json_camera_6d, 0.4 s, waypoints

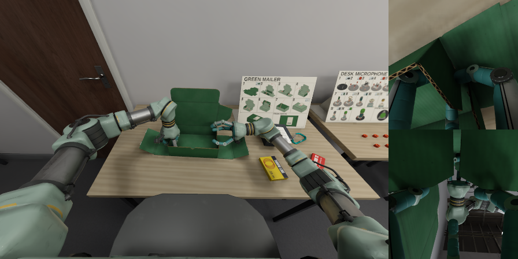R 99 15 648, -98 10 19, -16 27 -95, 72, tips 0 -48 145, 35 23 145, -37 21 145. L -119 87 702, 0 75 66, -100 -2 2, 1, tips 0 10 131, 6 -5 132, -5 -6 132. Base. Head 1 45. Camera 1376, 0 -70 -71
{"right": {"position": [0.099, 0.015, 0.648], "rotation": [0.145, 0.958, 0.247, -0.160, 0.269, -0.950], "gripper": 0.072, "thumb": [0.000, -0.048, 0.145], "index": [0.035, 0.023, 0.145], "middle": [-0.037, 0.021, 0.145]}, "left": {"position": [-0.119, 0.087, 0.702], "rotation": [-0.031, 0.660, -0.751, -1.000, -0.022, 0.022], "gripper": 0.001, "thumb": [0.000, 0.010, 0.131], "index": [0.006, -0.005, 0.132], "middle": [-0.005, -0.006, 0.132]}, "base": [0.000, 0.000, 0.000], "head": [0.011, 0.790]}

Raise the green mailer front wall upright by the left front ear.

{"right": {"position": [0.098, 0.030, 0.660], "rotation": [0.143, 0.971, 0.193, -0.158, 0.215, -0.964], "gripper": 0.076, "thumb": [0.000, -0.049, 0.146], "index": [0.041, 0.019, 0.145], "middle": [-0.037, 0.022, 0.146]}, "left": {"position": [-0.118, 0.095, 0.709], "rotation": [-0.031, 0.659, -0.751, -1.000, -0.022, 0.022], "gripper": 0.004, "thumb": [0.000, 0.012, 0.131], "index": [0.008, -0.006, 0.132], "middle": [-0.007, -0.007, 0.132]}, "base": [0.000, 0.000, 0.000], "head": [0.010, 0.790]}
